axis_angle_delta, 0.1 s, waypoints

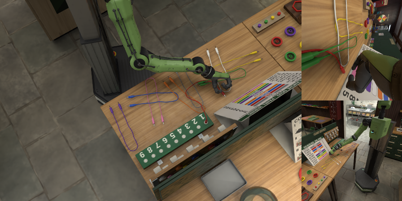R 517 -486 858, 19 -73 -66, 92 36 -13, 9, tips 18 30 106, 18 64 108, 6 43 74, -10 40 66. Base. Camera 136 -1114 2512, 0 36 -93, 99 -15 -6

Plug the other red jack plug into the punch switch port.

position: -0.2 0.2 -0.7; rotation: 0.09 -0.84 0.53 5.7; index: 0.0 0.0 -0.1; middle: 0.0 0.0 0.0; ring: 0.0 0.0 -0.1
base: 0.0 0.0 0.0
